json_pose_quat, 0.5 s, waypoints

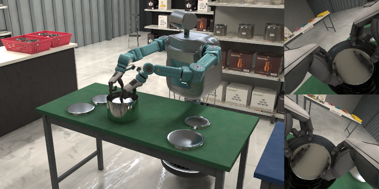R 709 23 137, 0 27 -96, 100 0 0, 43, tips 15 6 124, 15 86 125, 6 44 74. L 709 130 136, -1 -28 -96, -100 1 0, 44, tips 15 -6 124, 15 -87 125, 6 -43 74. Base. Camera 1655 1483 803, -57 -74 -36, -79 62 -1
{"right": {"position": [0.709, 0.023, 0.137], "rotation": [0.098, -0.701, -0.699, -0.098], "gripper": 0.043, "thumb": [0.015, 0.006, 0.124], "index": [0.015, 0.086, 0.125], "middle": [0.006, 0.044, 0.074]}, "left": {"position": [0.709, 0.130, 0.136], "rotation": [0.100, 0.698, -0.702, 0.097], "gripper": 0.044, "thumb": [0.015, -0.006, 0.124], "index": [0.015, -0.087, 0.125], "middle": [0.006, -0.043, 0.074]}, "base": [0.000, 0.000, 0.000]}

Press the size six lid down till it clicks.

{"right": {"position": [0.708, 0.031, 0.112], "rotation": [0.096, -0.703, -0.698, -0.095], "gripper": 0.042, "thumb": [0.015, 0.008, 0.124], "middle": [0.005, 0.044, 0.074]}, "left": {"position": [0.708, 0.123, 0.112], "rotation": [0.102, 0.697, -0.703, 0.098], "gripper": 0.043, "thumb": [0.015, -0.007, 0.124], "index": [0.015, -0.086, 0.125], "middle": [0.006, -0.043, 0.075]}}
